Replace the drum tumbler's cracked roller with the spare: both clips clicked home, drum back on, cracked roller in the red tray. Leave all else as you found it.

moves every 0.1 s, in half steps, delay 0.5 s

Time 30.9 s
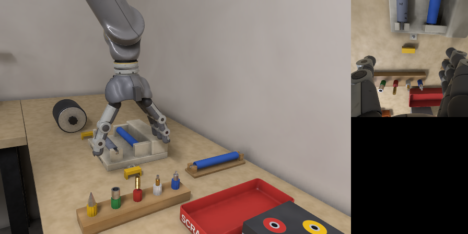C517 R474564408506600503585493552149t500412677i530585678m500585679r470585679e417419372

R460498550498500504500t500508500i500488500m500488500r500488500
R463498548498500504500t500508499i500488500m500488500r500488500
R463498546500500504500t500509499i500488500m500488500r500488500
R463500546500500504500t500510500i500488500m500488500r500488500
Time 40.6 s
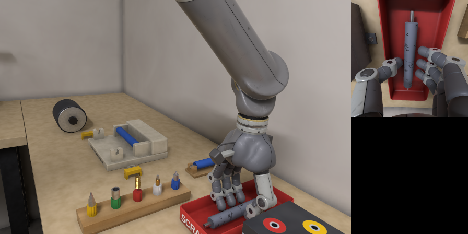C517 R540584370500600500448500585031t500472676i530526678m500526678r470526678e468451345

R495450568
R494474590
R494494598
R493502600500502500500
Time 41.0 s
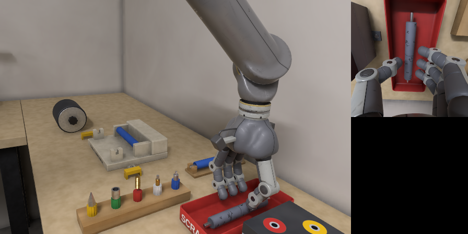C517 R540575370501600500447500585031t500472676i530526678m500526678r470526678e466447345

R495500602500502500500
R493500602
R493500600
R494502598
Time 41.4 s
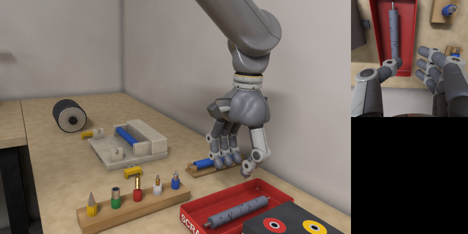C517 R539566386500600500447500585031t500472676i530526678m500526678r470526678e462444350

R494506590
R497520562
R498532534
R499522512
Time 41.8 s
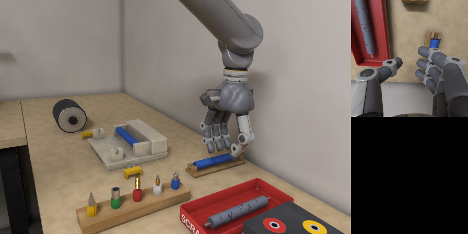C517 R538566408500600500448500586031t500472676i530526678m500526678r470526678e461451362

R500506504
hold
R500500498
hold
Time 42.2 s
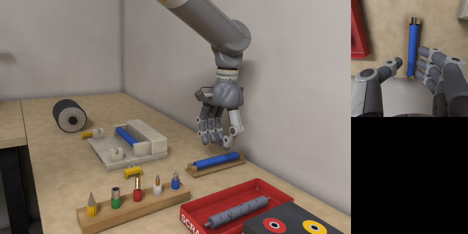C517 R537569425500600499448500586031t500472676i530526678m500526678r470526678e461462372

hold
hold
R500500498
hold
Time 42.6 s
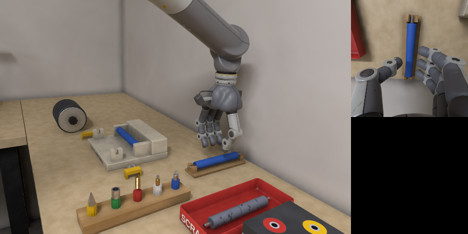C517 R537571426500600500448500586031t500472676i530526678m500526678r470526678e461465373

hold
hold
R500520502t500495500i500504500m500504500r500504500
R500542504
R500550502t500496500r500504500
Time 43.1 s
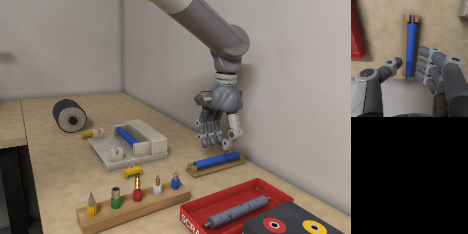C517 R537571426500600500448500586031t500472676i530526678m500526678r470526678e461465373

R502540500
R500530500
R500522500
R500512500
hold
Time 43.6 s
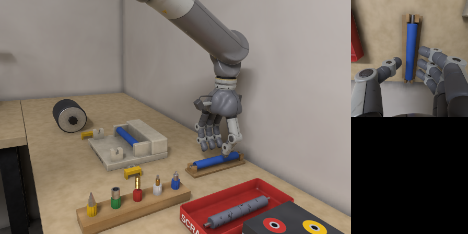C517 R537576426500600500448500586037t500469676i530529678m500529678r470529678e462468374

hold
Rt500504500i500495500m500496500r500496500
Rt500505500m500495500r500495500
Ri500494500m500495500
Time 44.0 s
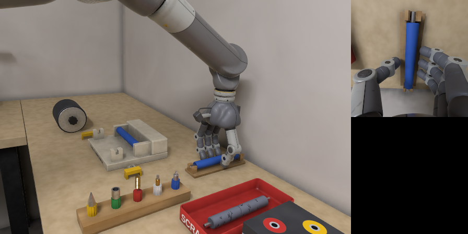C517 R537583426500600500448500586040t500467676i530530678m500530678r470531678e463473374

Rt500505500i500494500m500495500r500495500
Rt500504500i500494500m500495500r500495500
Rt500504500i500494500m500495500r500495500
Rt500504500i500494500m500495500r500495500
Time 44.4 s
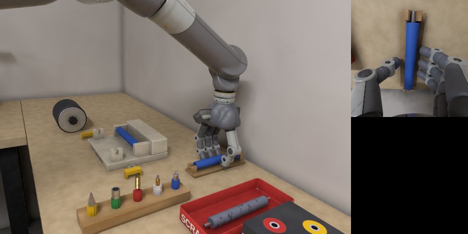C517 R537584426500600500448500586037t500469676i530528678m500529678r470529678e463473374

Rt500504500i500499499m500495500r500495500
Rt500499500m500495500r500495500
Rt500501500i500498499m500499500r500499500
Rt500513495i500491497m500494497r500494497
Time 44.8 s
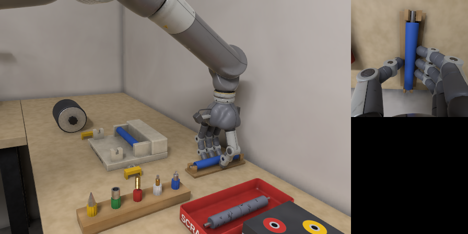C517 R537583426500600500448500586026t500474676i530522678m500523678r470523678e463473374

Rt500527489i500484495m500488495r500488495
R500498500t500534483i500481493m500482493r500483493
R500484500
R500464500i500481493m500482493r500483493
R496442502
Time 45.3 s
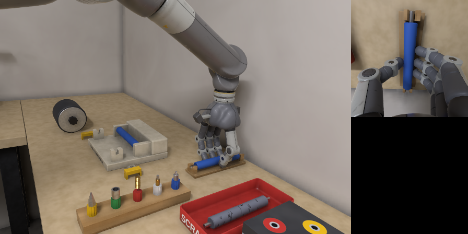C517 R537583426500600500448500586021t500475676i530520678m500519679r470519678e463473374

R486428502500502500500
R463426506500514500500
R439436508500526500500
R427460510498538500500
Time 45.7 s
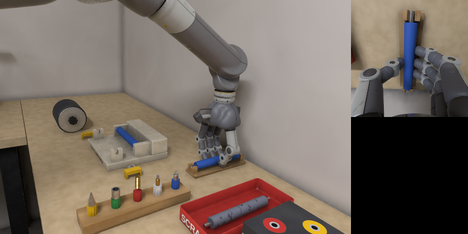C517 R537583426500600500448500586017t500478675i530518678m500519678r470519678e463472374

R422484514498546502500e448446521
R422498512500550502500e449456523
R422498512500550502500
R422496512500550502500
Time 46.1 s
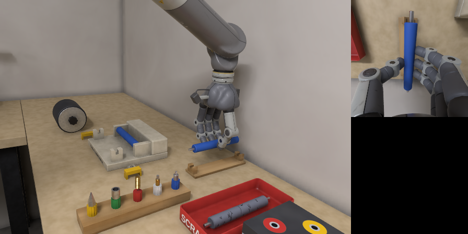C517 R533568427500600501452500588017t500478675i530518678m500519678r470519678e459460373

R422498512500550500500
R424500512500550500500
R422498512500550502500
R422498512498550502500
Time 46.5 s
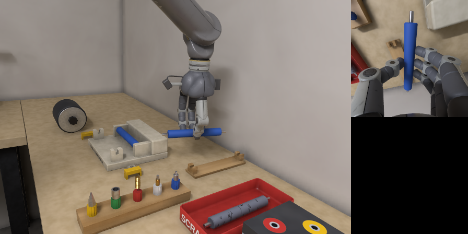C517 R516563429500600500484500599017t500478675i530518678m500519678r470519678e447445376

R422500512498550500500
R422500512500550500500
R422498512500550502500
R422498512500550502500
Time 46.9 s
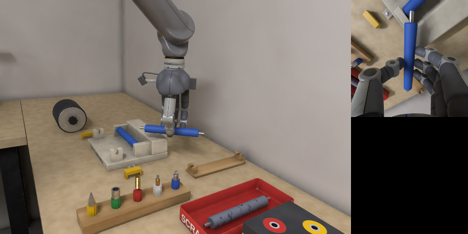C517 R499563432501600501523499597017t500478675i530518678m500519678r470519678e436437380

R420500514500546500500i500480492
R410500515498536500500
R406500514498524500500
R418510513
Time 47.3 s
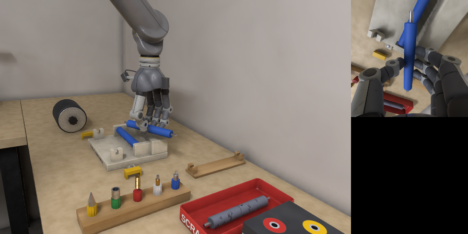C517 R481563435501600500558500581017t500478675i530518678m500519678r470519678e424432383

R439520510500502500500
R467526505500500502500
R490526501
R500516500
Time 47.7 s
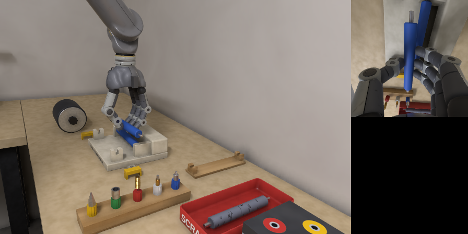C517 R463563437500600500582500557017t500478675i530518678m500519678r470519678e411428386

hold
hold
hold
R500502500
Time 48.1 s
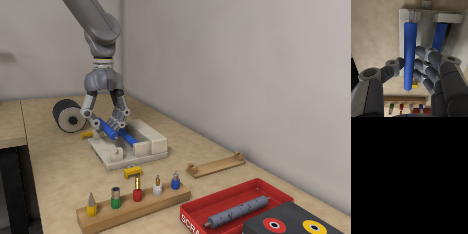C517 R449566440500600500585500552017t500478675i530518678m500519678r470519678e404427388

R500506502500502500500
R502508504
R502508504
R500508502
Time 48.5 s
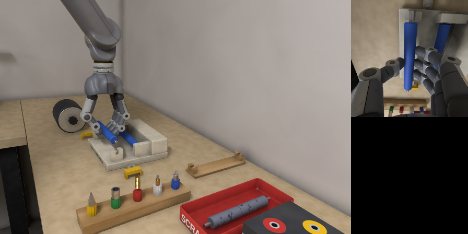C517 R449569440500600500585500552017t500478675i530518678m500519678r470519678e404428389

R500508500
R500510500
R502510500
R502510500
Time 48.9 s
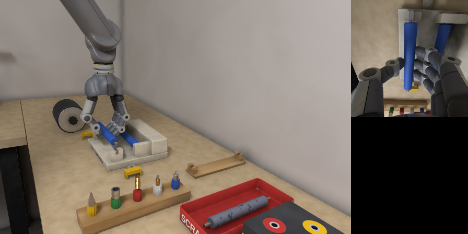C517 R449570440500600500586500552017t500478675i530518678m500519678r470519678e405429389

R500510500
R500510500
R500510500
R500510500
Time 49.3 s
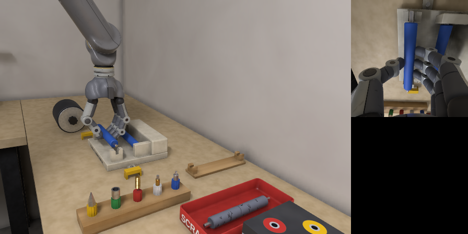C517 R449573440500600500586500552017t500478675i530518678m500519678r470519678e405431390

R500510500
R500508500t500530485i500479491
R498508500
hold
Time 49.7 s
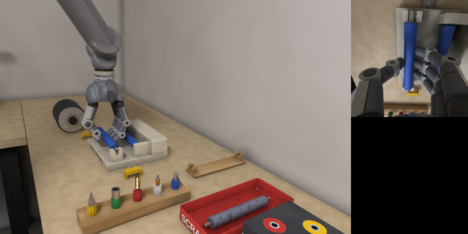C517 R449575440500600500586500552017t500478675i530518678m500519678r470519678e406432392

hold
R500500500 B500500500
hold
hold
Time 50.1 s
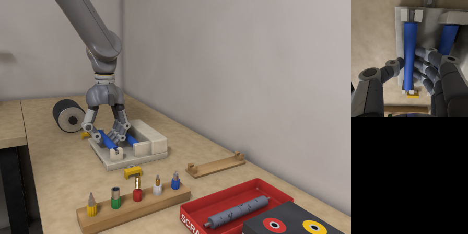C517 R449577440500600500586500552017t500478675i530518678m500519678r470519678e407433393

hold
Rt500528487i500481492m500483493r500484494
Rt500513495i500491497m500492497r500493497
Rt500499500i500501500m500501500r500501500
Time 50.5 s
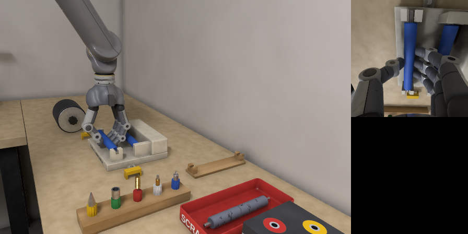C517 R449578441500600500586500552017t500478675i530518678m500519678r470519678e407433393

Rt500498500i500502500m500502500r500502500
Rt500497500i500503500m500503500r500503500
Rt500497500i500503500m500504500r500504500
Rt500491500i500510500m500510500r500509500
hold
Rt500494500
hold
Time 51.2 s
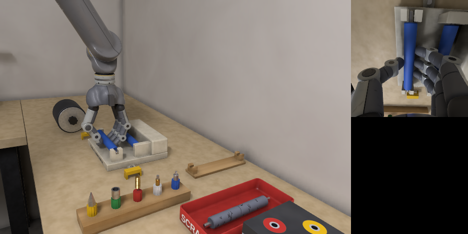C517 R449578441500600500586500552022t500476675i530520678m500521678r470521678e407433393

Rt500499501
R500492500
R500480498
R500464498
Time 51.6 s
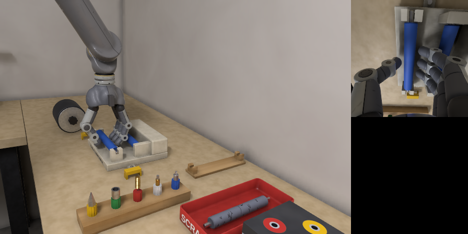C517 R449578440500600500586500552037t500469675i530529678m500529678r470529678e407433393

R500452498
R500448500
R500450500
R500466500500500500500
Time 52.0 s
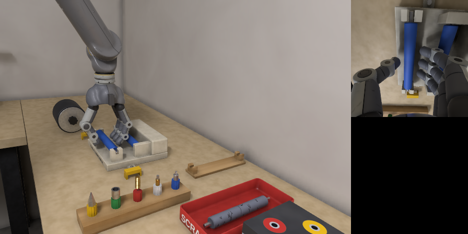C517 R449576441500600500586500552041t500467676i530530678m500531678r470530678e406433392

hold
R500500500
hold
hold
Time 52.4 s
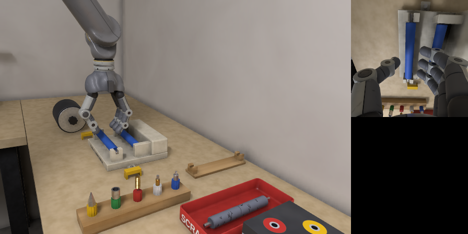C517 R449566440500600500586500552041t500467676i530530678m500531678r470530678e404428388

hold
hold
R500500502
hold
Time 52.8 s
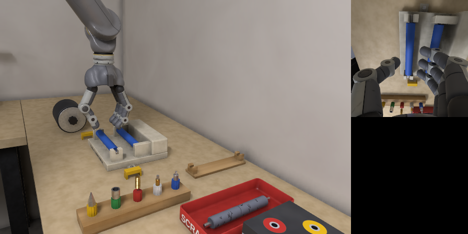C517 R449563440500600500586500552041t500467676i530530678m500531678r470530678e403425386

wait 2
Rt500496502i500508502m500505502r500509502
Rt500479506i500529505m500521505r500534504
Rt500462505i500563497m500542504r500561499
Rt500449499i500575485m500551498r500581479
Ri500560480m500541495r500562476
Rt500475495r500536480
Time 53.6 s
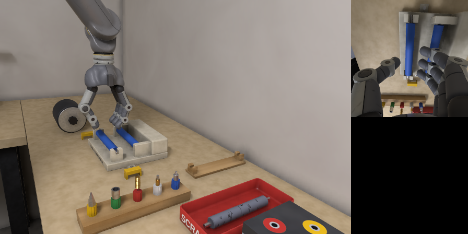C517 R449563441500600500586500552041t500467676i530531678m500531678r470530678e403426386

Rt500485495i500516489r500514490
Rt500492497i500511491r500506496
Rt500496498m500499499r500503497
R507500491t500507499i500504496m500490500
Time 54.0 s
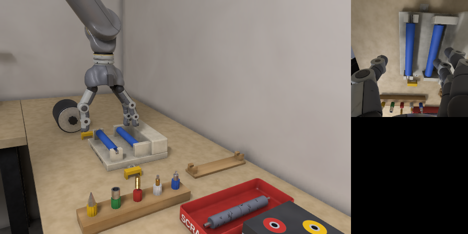C517 R449563441500600500586500552108t500436682i530585679m500567683r470586679e403426386

R516500480t500511500m500489500
R526500467t500511500m500489500
R533500457500500498500t500509499m500490499
R537500452t500507499m500489499
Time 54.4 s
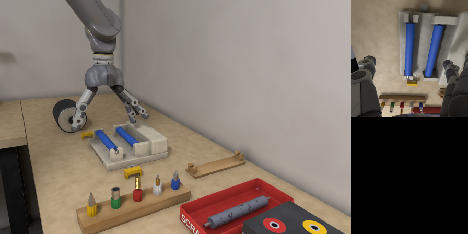C517 R449563441500600500586500552152t500410676i530622659m500590678r470624658e403426386

R540500446502500498500t500506500m500489500
R542500444502500496500t500506500m500488500
R542498444502500496500t500507500m500487500
R540500446502500496500t500508500m500488500
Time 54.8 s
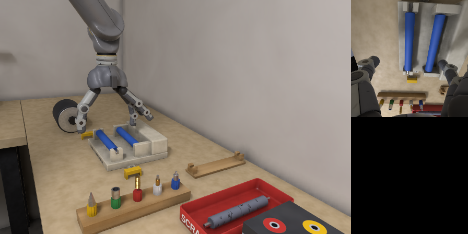C517 R454563435500600500586500552134t500420677i530624657m500577679r470624657e405425384

R540504446500500496500t500508499m500488500
R538514448500500496500t500508499m500488500
R535526453502500496500t500509500m500488500
R528538465t500509500m500488500
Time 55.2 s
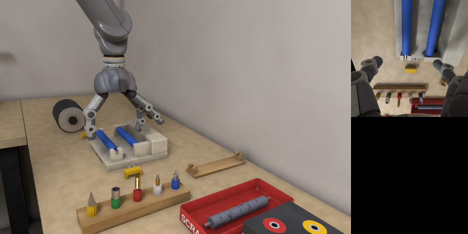C517 R463563423502600502585497552113t500427676i530624657m500564678r470624657e409422379

R516544478t500510500m500495500
R507540491t500510500m500495500
R502534496t500510500m500497500
R500520500t500512500
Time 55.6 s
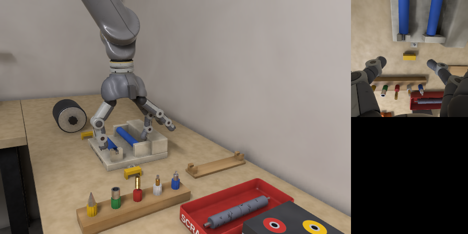C517 R471565411505600503585494552090t500436676i530624657m500549678r470624657e415420375

Rt500512500
R500500500t500505499i500499501m500490498r500499501
Rt500501500i500501500m500499500r500501500
Rt500503500i500500501m500496500r500500501
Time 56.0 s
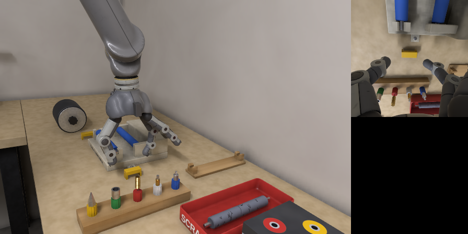C517 R475574407506600504585493552072t500446676i530624657m500541678r470624657e421424376

R500516500m500504501
R500538500500498500500i500499500r500499501
R502544500
R500534502i500503497m500502500
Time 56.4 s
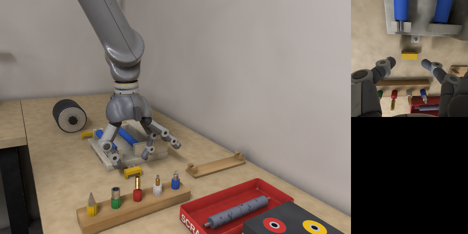C517 R475576407506600504585493552056t500456676i530624657m500535677r470624657e423425377

R498520500
Ri500505496
Ri500505496
Ri500503497
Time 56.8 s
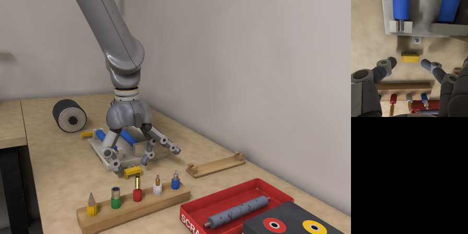C517 R475582407506600503585493553055t500459676i530622659m500537678r470625657e425428378

Rt500502500i500501499m500498500
Rt500505500m500495500
hold
Rt500505500m500495500
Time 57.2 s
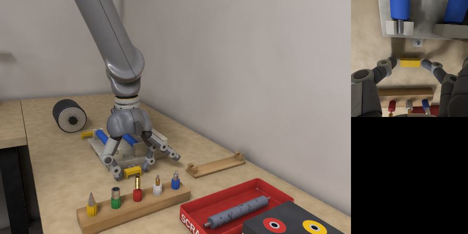C517 R475585407506600504585493553056t500459676i530623658m500538678r470625657e428431380

Rt500505500m500495500
Rt500505500m500495500
Rt500505500m500495500
Rt500508498i500500499m500488497r500499501
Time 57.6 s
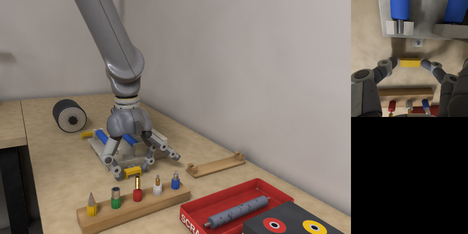C517 R475585407506600504585493553051t500461676i530623658m500536678r470625657e428431380

Rt500521493i500497502m500468488r500496503
Rt500532487i500494505m500452476r500492507
Rt500534486i500493505m500451474r500492506
R500484500t500535485i500494504m500450473r500492506
R500462500t500534486i500496503m500450474r500492506
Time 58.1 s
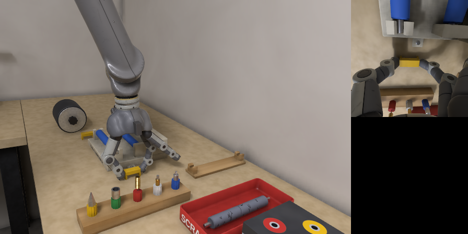C517 R475585407506600504585493553042t500466676i530623658m500532678r470625657e428431380

R496438502i500499501r500492505
R491418507r500492505
R475420526r500492505
R455438544r500492505
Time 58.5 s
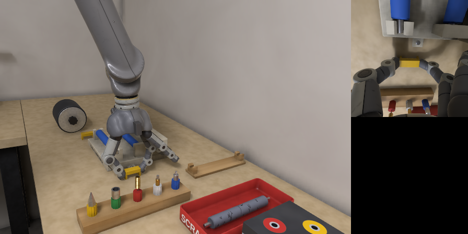C517 R475585407506600504585493553038t500468675i530614666m500529677r470618662e428431380

R444470550498502500500i500499500r500492505
R447498549
R466516535
R484524516i500495503r500499500
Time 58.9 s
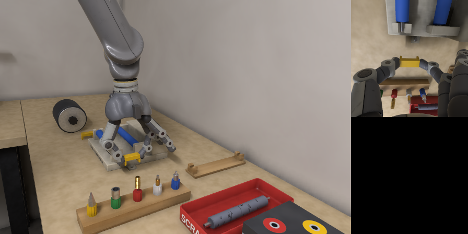C517 R474572408506600504585493553038t500468675i530608670m500529677r470608669e421423375

R496518504i500493504
hold
R500500500r500498501
Ri500497501r500497501
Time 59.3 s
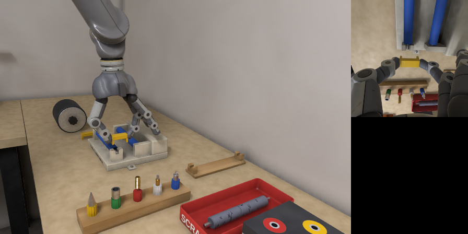C517 R463564418506600504585493552038t500468675i530607671m500529677r470600675e409419376

Ri500504497r500504498
Ri500517489r500519488
Ri500519488
Ri500518487r500519487
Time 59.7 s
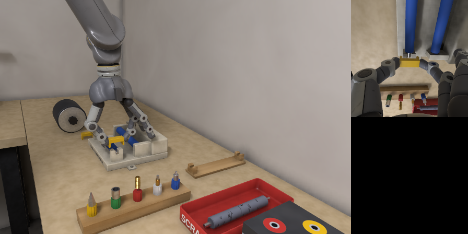C517 R461568420506600503585493552038t500468675i530602674m500529677r470598675e410421379

Ri500513489r500515489
Ri500509492r500511491
hold
hold
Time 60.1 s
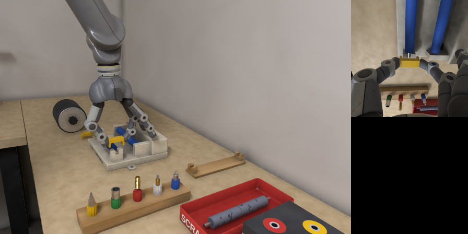C517 R461568420506600503585493552038t500468675i530609669m500529677r470607670e410421379

hold
hold
R500508500500498500500
R502516500
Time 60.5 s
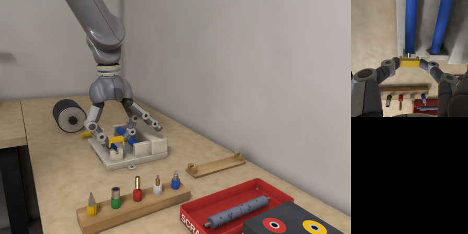C517 R461568420506600503585493552038t500468675i530624657m500529677r470624658e410421379

R502520502
R502518500
R500516500
R500516500
R500520500
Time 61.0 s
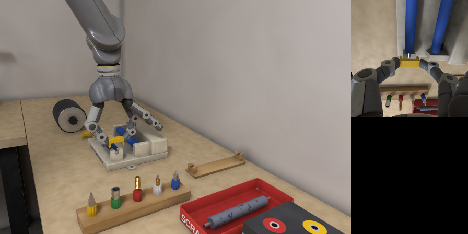C517 R461569420506600504585493552038t500468675i530626655m500529677r470626655e410422379

R500522500
R500528500
R500534500
R500534500
